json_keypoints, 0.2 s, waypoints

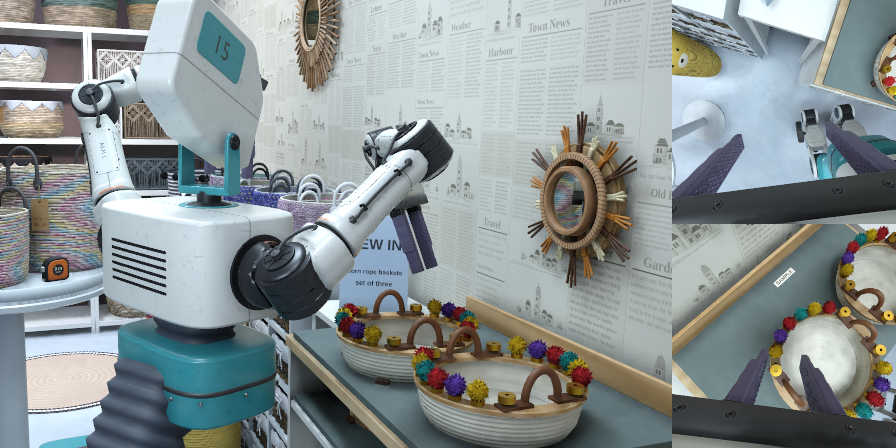R 497 -128 989, 8 -38 -92, -98 -20 0, 50. L 327 296 1156, 0 0 -100, 0 -100 0, 128. Base. Camera -646 -1027 1274, 70 70 -14, 71 -70 2
{"right": {"points": [487.6, -82.1, 1099.5, 531.6, -120.9, 989.2, 463.0, -135.1, 989.0]}, "left": {"points": [326.7, 296.0, 1276.0, 326.7, 222.0, 1156.1, 326.7, 370.0, 1156.0]}, "base": [0.0, 0.0, 0.000]}

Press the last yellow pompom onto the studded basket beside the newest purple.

{"right": {"points": [470.9, -74.8, 1134.1, 514.7, -113.7, 1023.6, 446.1, -127.9, 1023.6]}, "left": {"points": [326.8, 295.9, 1276.0, 326.8, 221.8, 1156.0, 326.8, 369.8, 1155.9]}}
